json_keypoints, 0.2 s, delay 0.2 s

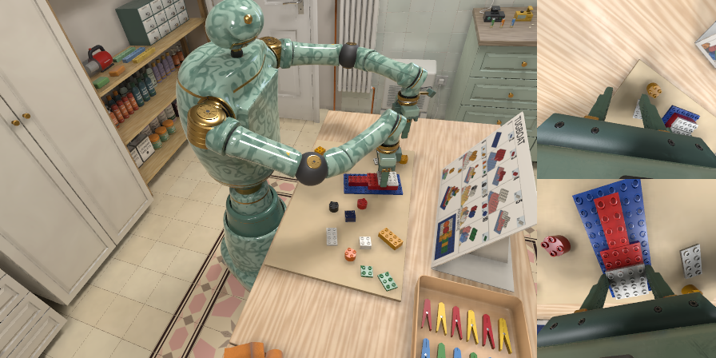R 543 -9 53, 1 0 -100, -21 98 0, 62. L 581 198 101, 0 0 -100, 37 -93 0, 47. Base. Camera 559 -859 834, -34 65 -68, 93 36 -13
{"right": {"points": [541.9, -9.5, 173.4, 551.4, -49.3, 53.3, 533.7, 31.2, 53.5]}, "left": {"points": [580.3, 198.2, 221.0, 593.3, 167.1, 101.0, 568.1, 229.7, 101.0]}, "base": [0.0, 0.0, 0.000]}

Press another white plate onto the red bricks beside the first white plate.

{"right": {"points": [542.3, -9.5, 161.7, 550.8, -44.6, 41.6, 535.2, 26.4, 41.8]}, "left": {"points": [580.4, 198.4, 220.8, 593.4, 167.3, 100.8, 568.2, 229.9, 100.8]}, "base": [0.0, -0.1, 0.000]}
